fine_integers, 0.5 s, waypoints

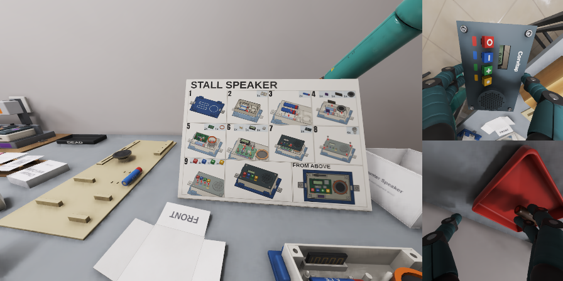R 344 -737 36, 42 -10 -90, 11 99 -6, 105, tips 0 -65 145, 12 68 148, -12 47 148. L 335 269 136, 0 1 -100, 99 -17 0, 97, tips 0 59 145, 12 -55 147, -12 -56 147. Base. Head -46 22. Camera 173 -67 254, 64 -67 -37, -72 -69 0
34436,-73735,3562,1345,26941,-1085,10513,0,-6487,14539,1151,6814,14752,-1152,4657,14787,33540,26863,13596,-23957,-20223,-64,9706,0,5867,14522,1152,-5545,14667,-1151,-5552,14698,0,0,0,-8039,3831

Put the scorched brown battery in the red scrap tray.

34415,-73707,3593,1370,27003,-989,12034,0,-6494,14534,1152,8559,14202,-1152,6178,14262,33560,26863,13722,-23925,-20219,42,8213,0,1480,13926,1152,-1954,14373,-1151,-1942,14404,-24,-1,-1,-8035,3831
